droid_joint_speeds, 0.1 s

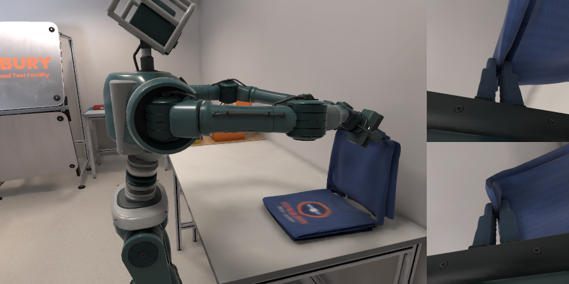R joints 91 27 -98 66 -143 43 160, 766 -187 331, 89 -2 -46, -46 2 -89, 7. L joints 92 1 -103 45 -139 44 -19, 777 18 334, 90 -2 -45, -44 3 -90, 7. Torso joints 502. Base. Camera -27 -855 581, 28 92 -28, 96 -29 -1

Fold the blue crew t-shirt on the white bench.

[0.00, 0.18, 0.02, 0.39, 0.13, 0.24, -0.03, 0.96, 0.05, 0.20, 0.03, 0.48, 0.19, 0.29, -0.03, 0.95, 0.000, 0.000, 0.000, 0.00]
